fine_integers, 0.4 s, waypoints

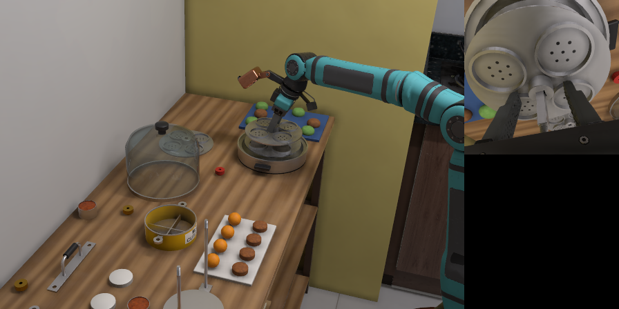R 586 -493 120, 32 -12 -94, 33 94 0, 57. Camera 660 1252 1019, 3 -86 -50, -100 -5 3
58590,-49343,11964,4663,27612,-873,5710

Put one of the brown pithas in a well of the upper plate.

57787,-50517,19337,4256,27909,-787,5710
